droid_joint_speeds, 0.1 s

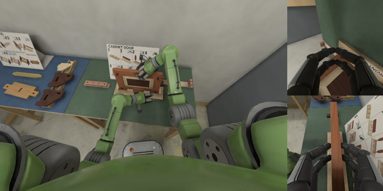R joints -4 -1 55 62 81 -122 71, 566 -10 241, 16 63 -76, 97 -24 0, 21, tips 19 -16 146, 18 21 147, -18 21 147, -18 -16 146. L joints -18 -24 32 92 67 -78 -56, 435 -85 128, 29 -76 -58, 14 63 -77, 0, tips 19 7 146, 18 -6 146, -18 -6 146, -18 7 146. Torso joints 787. Base. Head -5 62. Camera 97 -6 815, 47 -4 -88, -8 -100 0

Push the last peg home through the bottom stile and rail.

[0.00, 0.00, 0.00, 0.00, 0.00, 0.00, 0.00, 0.70, 0.000, -0.084, 0.008, 0.000, 0.073, -0.001, 0.000, 0.073, -0.001, 0.000, -0.093, 0.009, 0.00, 0.00, 0.00, 0.00, 0.00, 0.00, 0.00, 1.00, 0.000, 0.000, 0.000, 0.000, 0.000, 0.000, 0.000, 0.000, 0.000, 0.000, 0.000, 0.000, 0.000, 0.000, 0.000, 0.00, 0.00, 0.00]
